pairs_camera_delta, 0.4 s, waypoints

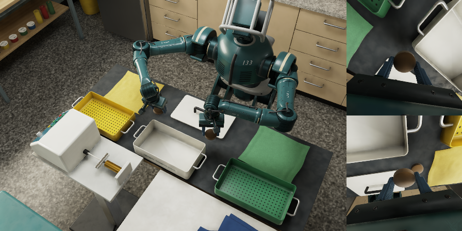R -71 -34 1702, 19 37 91, -90 -30 31, 54. L 176 82 1596, 6 63 77, -100 -2 9, 54. Base. Camera 1420, -6 -63 -77

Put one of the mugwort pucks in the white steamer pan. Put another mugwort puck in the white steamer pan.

R: position x=-26 y=+96 z=-60 rotation rx=-0.8 ry=-2.7 rz=-3.1 grip=-10 | L: position x=-105 y=+55 z=-23 rotation rx=+0.4 ry=+10.0 rz=+12.3 grip=-10 | base forward=+0 left=+0 turn_left=+0.0
